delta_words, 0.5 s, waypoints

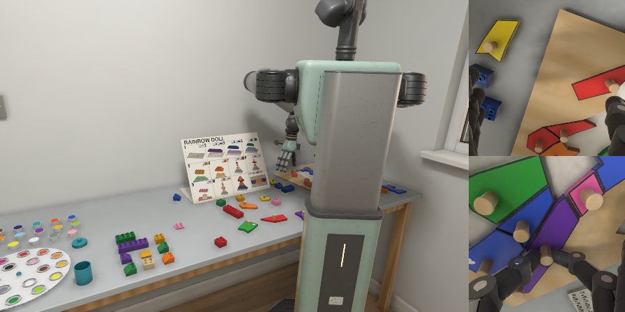R 567 573 1572, 19 98 10, -17 -7 98, 7, tips 0 -14 145, 23 86 142, 0 11 146, -23 83 143. L 305 522 1511, -4 100 -5, 62 6 78, 126, tips 0 73 146, 23 -75 146, 0 -73 147, -23 -74 146. Base. Camera 608, 1 30 95, 100 -3 0

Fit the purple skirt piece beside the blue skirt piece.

R right 0 open 2t500499500i500501500m500501500r500500500 L right 0 close 16t500491499i500514500m500511500r500514500 B500500500
